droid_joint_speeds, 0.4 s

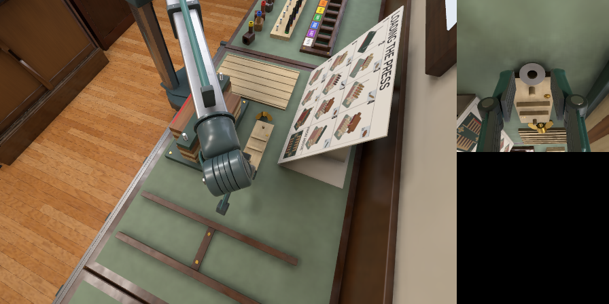R joints 32 85 282 283 15 -104 39, 881 -454 30, -14 39 -91, -94 -34 0, 36. Torso joints 641. Base. Camera 1015 -627 580, -34 30 -89, 73 69 -4

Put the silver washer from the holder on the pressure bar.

[0.00, -0.02, -0.001, -0.001, 0.00, 0.02, 0.00, 0.63, 0.000, 0.000, 0.000, 0.000]
